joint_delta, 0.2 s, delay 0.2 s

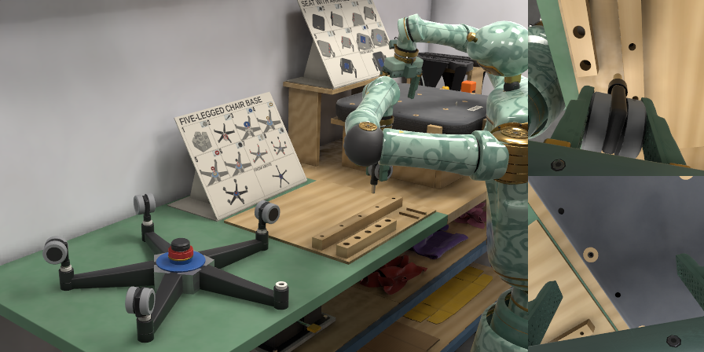R joints 156 62 -113 115 149 -124 132, 477 -330 273, 18 -14 -97, -64 -77 0, 110. L joints 110 23 -80 113 139 -121 4, 449 51 153, 0 -2 -100, 78 -62 1, 42. Torso joints 174. Base. Camera 103 1836 758, 33 -89 -32, -94 -35 0

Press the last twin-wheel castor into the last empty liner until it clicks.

R500500500500500500500500 L445685564548544412276490 B500500500
